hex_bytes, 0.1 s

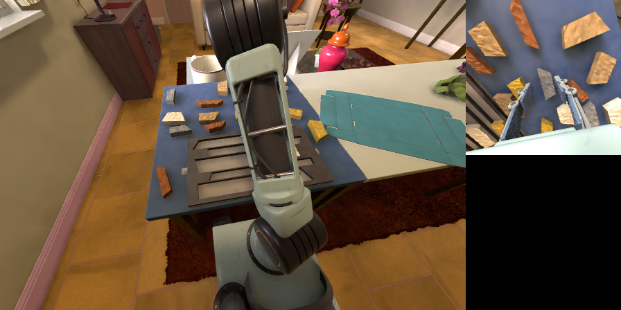R 34 377 611, 0 100 -1, 7 1 100, 56. Base. Camera 1252, 0 81 59, 100 0 0

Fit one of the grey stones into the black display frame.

80D80C81780080080098D800800800
